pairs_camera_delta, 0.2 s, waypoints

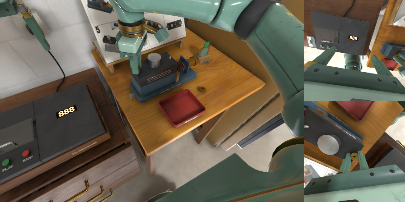R -51 -113 473, 0 59 81, -23 79 -57, 22. L -301 -110 312, 0 58 81, 89 -37 26, 110. Base. Camera 454, 0 -58 -81

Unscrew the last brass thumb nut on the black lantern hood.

R: position x=-2 y=+0 z=-1 rotation rx=+0.4 ry=-17.1 rz=-22.9 grip=-22 | L: position x=-1 y=+0 z=+0 | base forward=+0 left=+0 turn_left=+0.0
